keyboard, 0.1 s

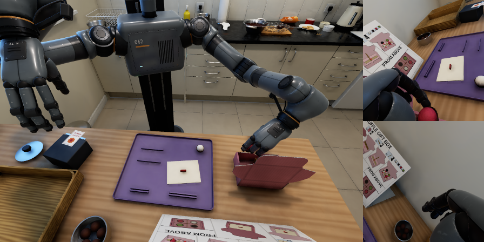R -278 242 281, 0 100 0, 27 0 -96, 96, tips 17 -13 122, 29 106 123, 6 107 125, -18 107 121. L 241 488 333, -15 98 13, 77 3 64, 17, tips 16 -22 123, 25 -68 125, 6 -44 68, -13 -41 60. Camera 1481, 0 73 69, 100 1 0

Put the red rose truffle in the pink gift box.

L> d4 f10 s2 x15
